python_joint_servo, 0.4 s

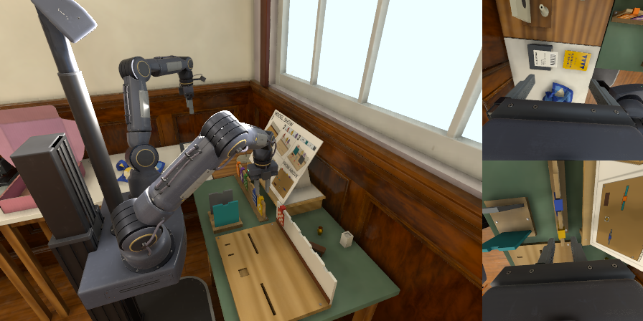R joints -14 50 20 83 -37 65 -41, 500 -7 122, 0 0 -100, 100 0 0, 31. L joints 19 7 -28 72 -10 87 -47, 312 560 322, 0 0 -100, 0 -100 0, 110. Torso joints 521. Base. Camera 190 -758 719, 25 83 -49, 95 -31 -3
right.servo_j([-0.238, 0.872, 0.344, 1.443, -0.642, 1.131, -0.720])
right.gripper.move(0.031)
left.servo_j([0.339, 0.123, -0.485, 1.263, -0.181, 1.512, -0.826])
left.gripper.move(0.110)
torso.move(0.521)
base.move(0.000, 0.000, 0.000)

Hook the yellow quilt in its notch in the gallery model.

right.servo_j([-0.241, 0.899, 0.333, 1.460, -0.655, 1.088, -0.700])
